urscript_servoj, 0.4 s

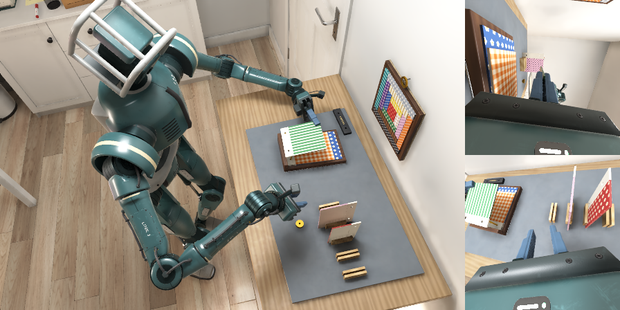R joints 46 48 -52 109 62 -54 8, 530 -128 150, 50 52 -69, 68 -73 -6, 30. L joints 20 39 -25 74 142 -51 -21, 554 211 117, 52 -85 3, -15 -6 99, 3. Torso joints 461. Base. Camera 561 -698 1237, -21 53 -82, 97 21 -11
servoj([0.8060, 0.8369, -0.9151, 1.8996, 1.0741, -0.9446, 0.1442]) # right
rq_move(186) # right
servoj([0.3548, 0.6822, -0.4387, 1.2913, 2.4839, -0.8947, -0.3647]) # left
rq_move(248) # left
set_torso([0.461])
set_base([0.000, 0.000, 0.0000])

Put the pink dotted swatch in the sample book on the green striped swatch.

servoj([0.6026, 0.7970, -0.8470, 1.8825, 0.5450, -0.8124, 0.5228]) # right
servoj([0.3435, 0.6476, -0.4141, 1.2400, 2.4870, -0.9016, -0.3798]) # left
rq_move(255) # left
